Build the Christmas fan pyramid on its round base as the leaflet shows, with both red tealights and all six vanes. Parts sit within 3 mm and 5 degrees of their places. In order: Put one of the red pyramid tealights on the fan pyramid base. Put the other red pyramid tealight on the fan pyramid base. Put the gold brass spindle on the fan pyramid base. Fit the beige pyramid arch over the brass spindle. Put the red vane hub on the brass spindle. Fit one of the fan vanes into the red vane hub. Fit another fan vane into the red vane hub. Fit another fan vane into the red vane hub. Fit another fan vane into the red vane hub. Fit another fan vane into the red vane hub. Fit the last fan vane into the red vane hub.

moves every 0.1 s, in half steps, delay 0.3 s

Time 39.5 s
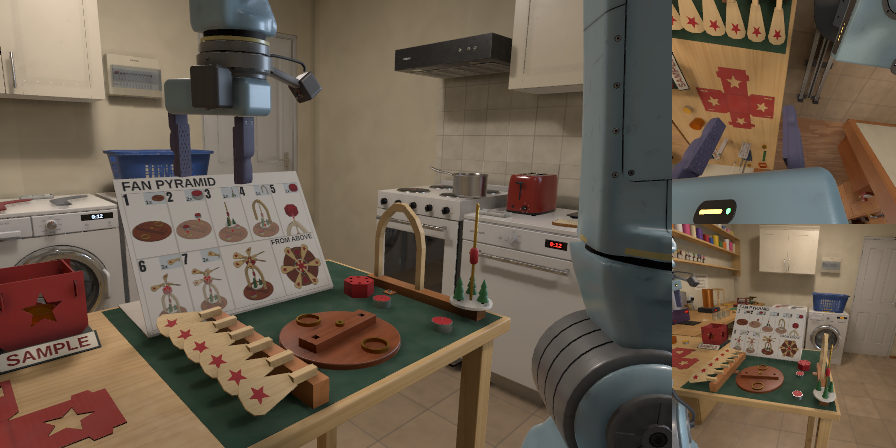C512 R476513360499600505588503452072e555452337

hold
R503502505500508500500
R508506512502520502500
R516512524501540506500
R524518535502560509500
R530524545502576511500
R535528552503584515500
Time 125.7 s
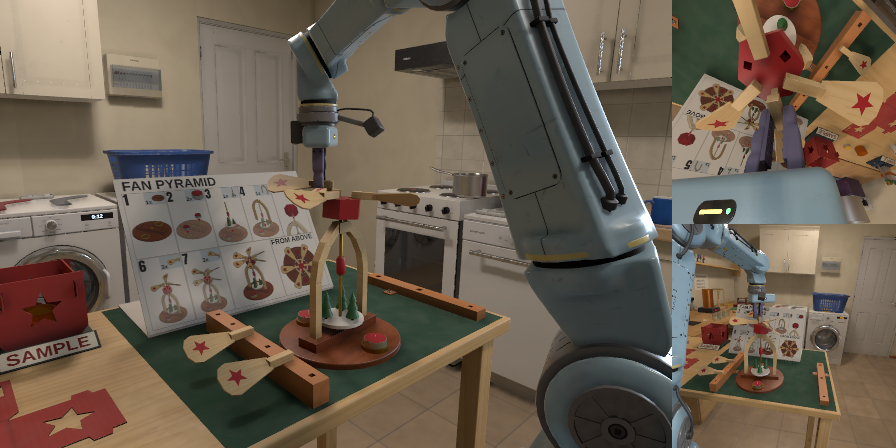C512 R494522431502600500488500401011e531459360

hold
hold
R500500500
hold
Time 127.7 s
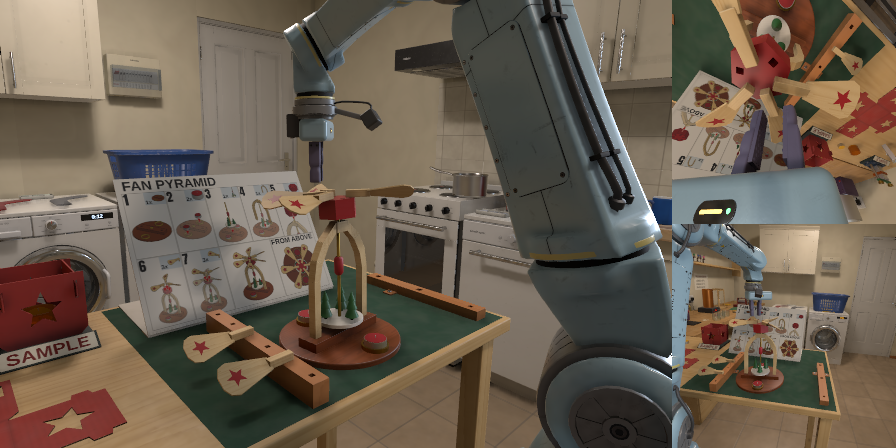C512 R492518427502600500492500400020e532458358

R449524400505456493500
R460550404504454493500
R475578420502456492500
R492596437502462492500
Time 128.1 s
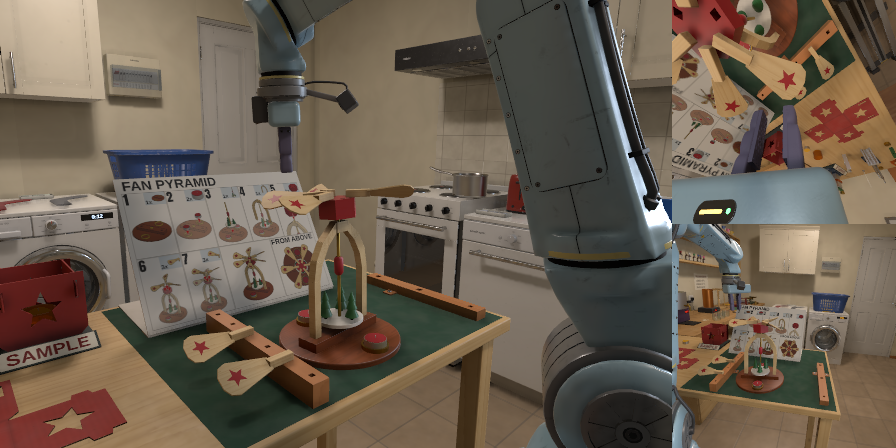C512 R481514409505600505520504402020e536456350

R507610456502466492500
R516614473502472492500
R521620486501478494500
R519616496501484496500e453516509
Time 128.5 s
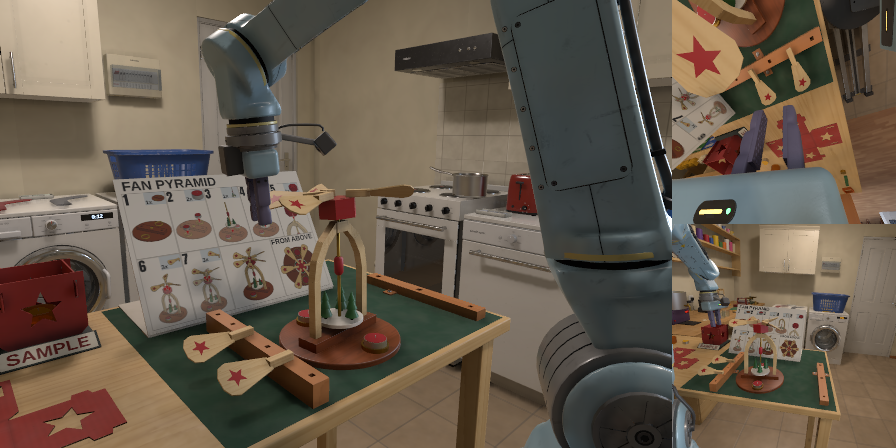C512 R478535392510599509553503415020e536455345

R520608504501488496500
R513592505501490496500
R509568506
R503542505500498500500
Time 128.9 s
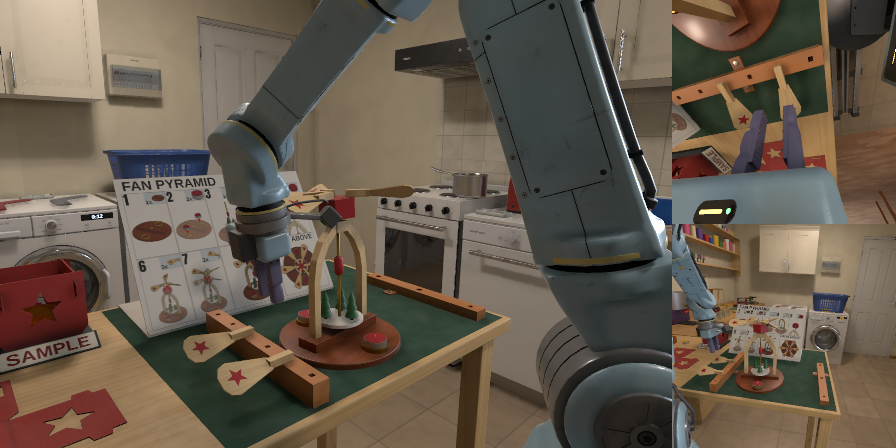C512 R481558390512599511563501423020e530457347

R502520502
hold
hold
R500500500
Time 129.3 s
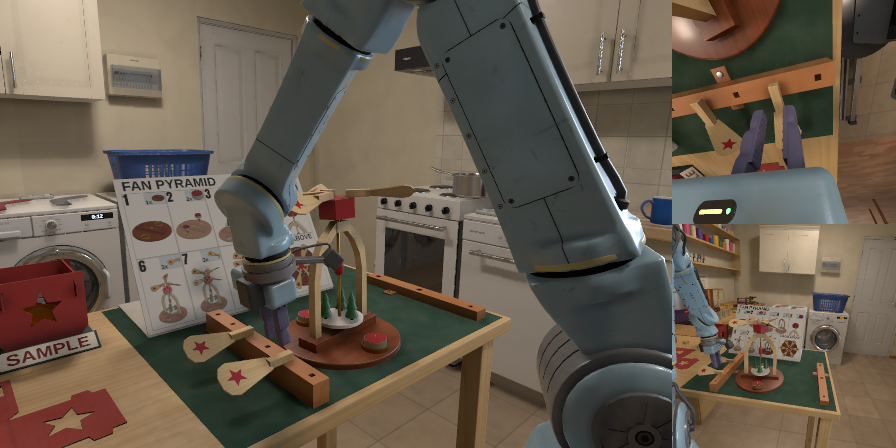C512 R483571391513598511566500425020e520461351

hold
hold
R500508500
R500518500500498500500
R500526502
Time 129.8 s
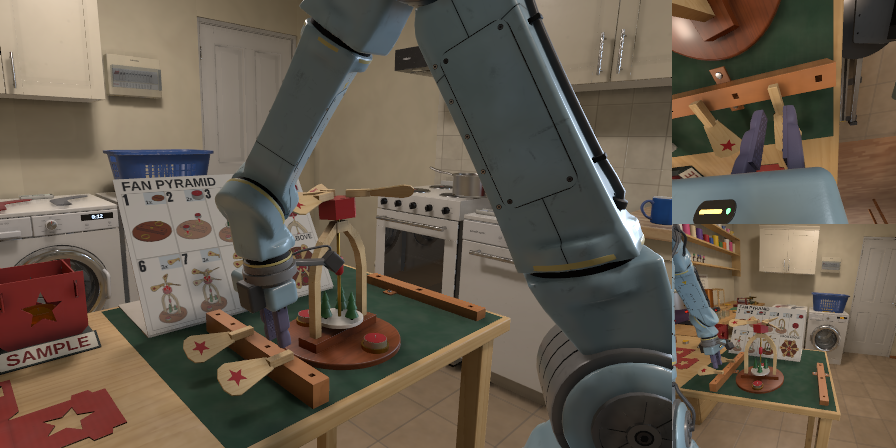C512 R483571391513598511566500425020e520461351

R499530504
R497526504
R498520502
R498512502
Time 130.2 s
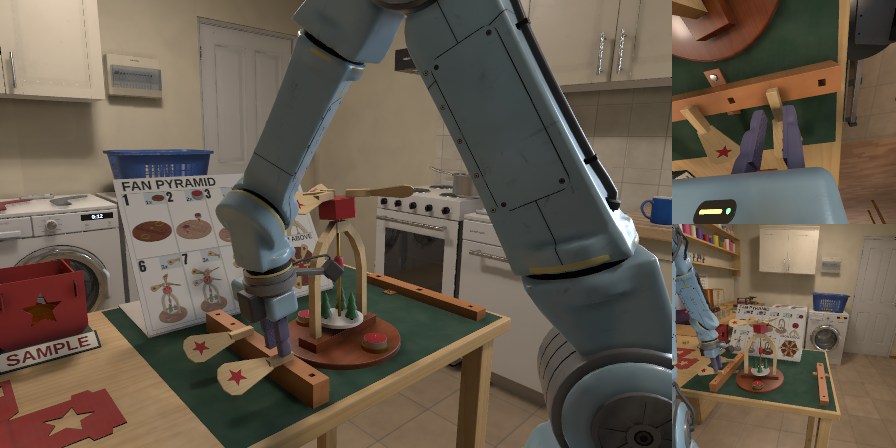C512 R483576392513598511567500425020e517463352

hold
hold
R500500498500498500487
hold
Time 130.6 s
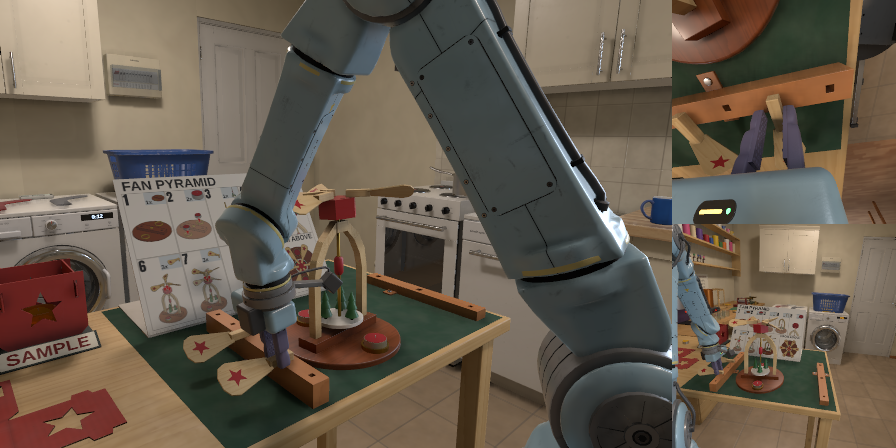C512 R482579392513598511567500426020e514465353

R500500500
hold
hold
hold
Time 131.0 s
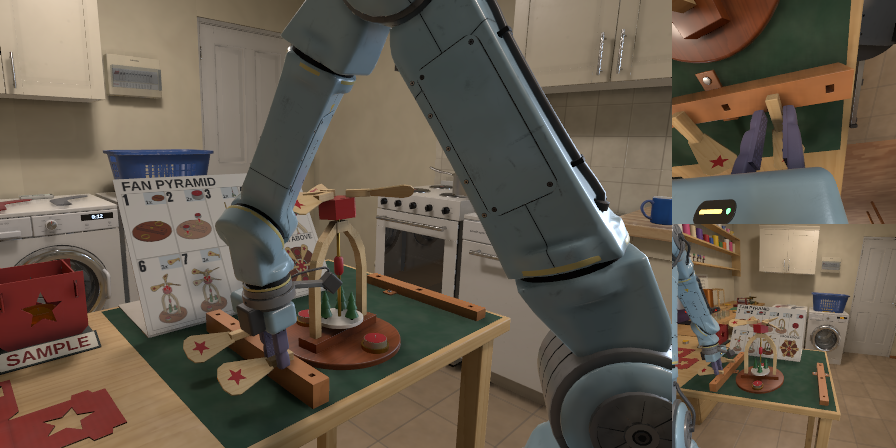C512 R482579392513598512567500426020e514465353

hold
hold
hold
hold
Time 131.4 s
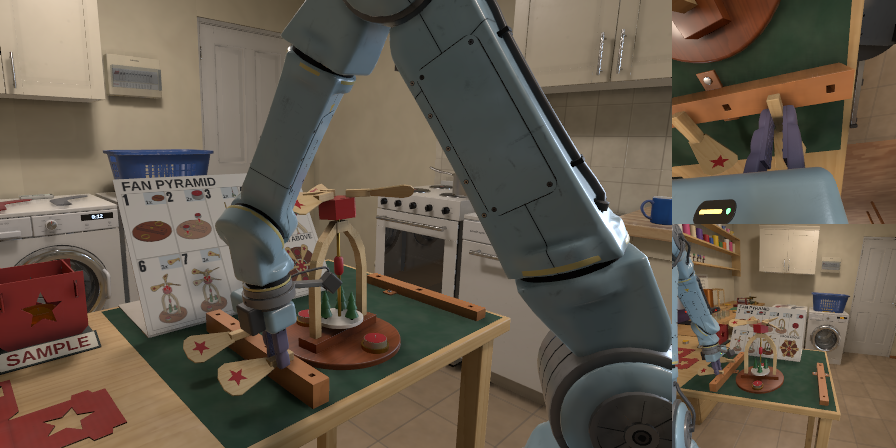C512 R482579392513598512567500426011e514465353

R500492500
R500484500
R500472500
R500460498500502500500
R497434493502506502500
R494410491505512507500
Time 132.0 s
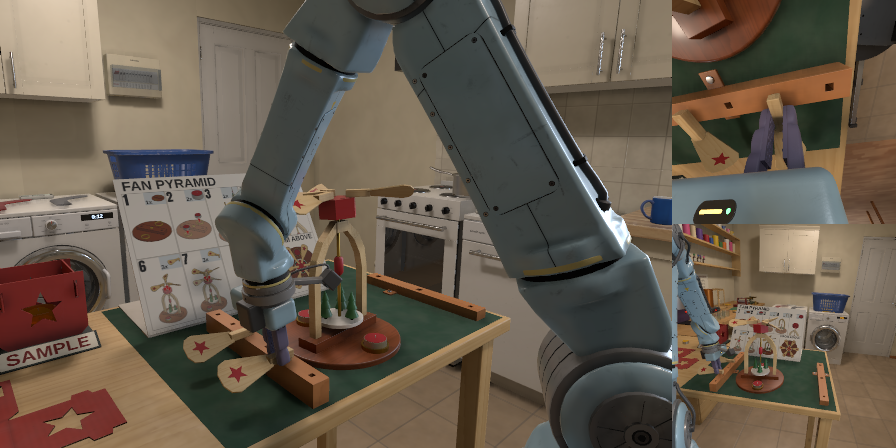C512 R482577392513598512567500426011e515464353

R489390484509524514500
R487382481512538521500
R491374486513556529500
R495376495510570533500
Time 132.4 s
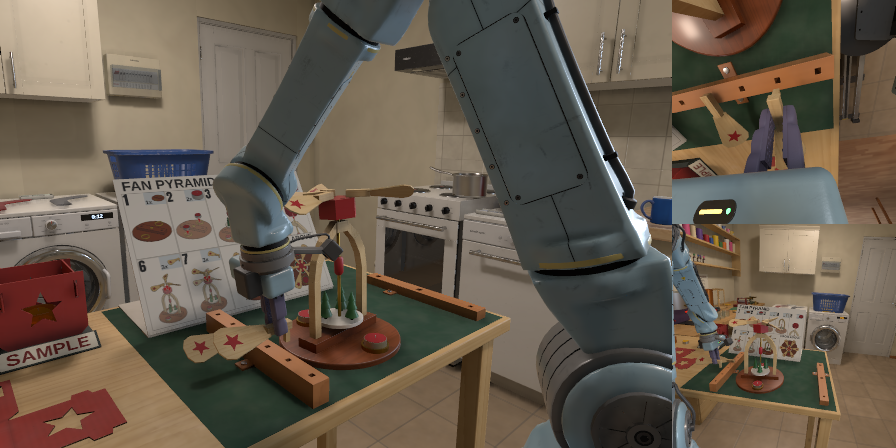C512 R482564391511599513564503423011e525459348

R502386509504580533500
R511402525498584532500
R522416543492588531500
R527430556486588528500
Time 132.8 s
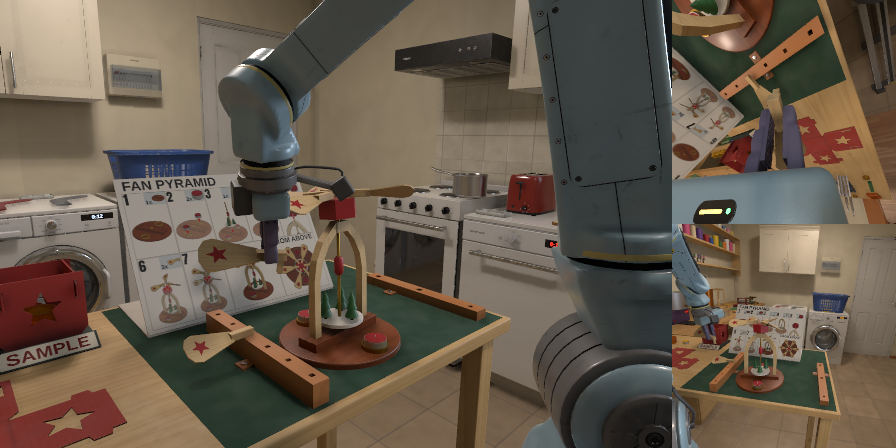C512 R480537388498598520527520406011e545453341

R531446567481588523500
R538458575478588518500
R543470582475588513500
R544480588474588509500
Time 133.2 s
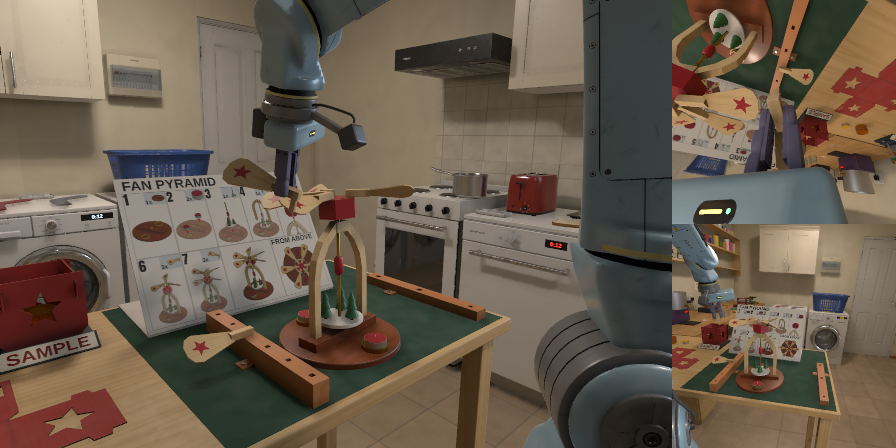C512 R484518396488597520460514410011e555452340

R545490591473588505500
R544500588473586501500e429516549
R542510586472586498500
R535518578475586495500
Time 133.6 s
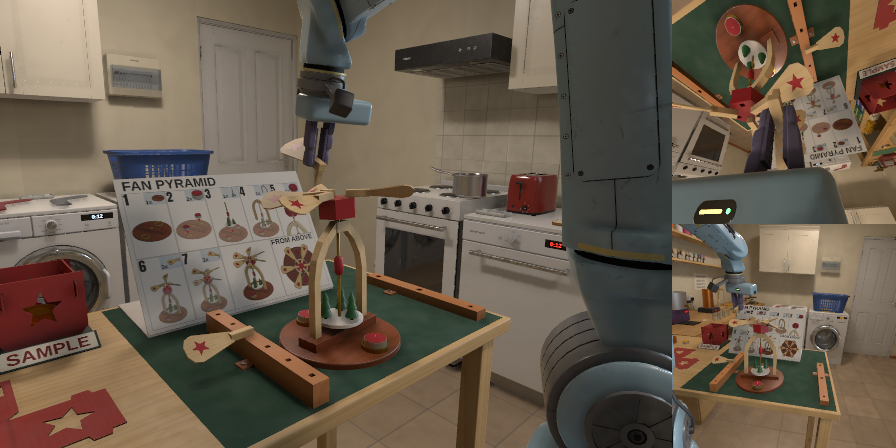C512 R493511414488599511411494454011e550453345

R533524568477584493500
R525528550481578494500
R513524529487560495500
R505516513492540498500
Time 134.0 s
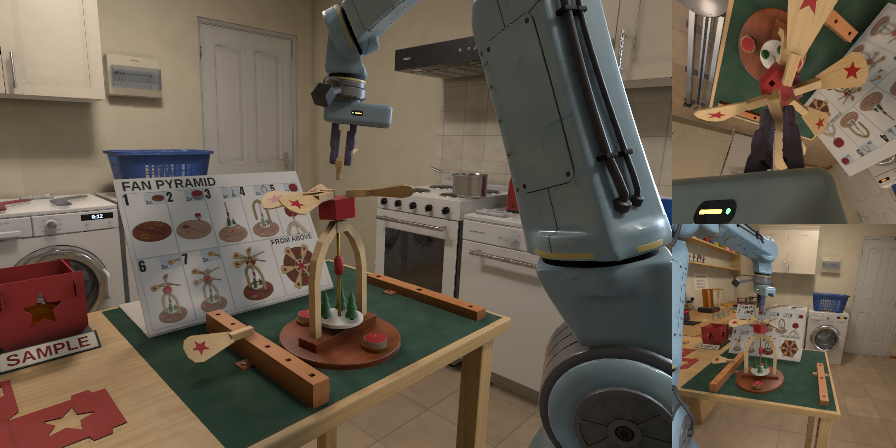C512 R503513434492600495404494528011e532459360

R501508504496520499500
hold
hold
hold
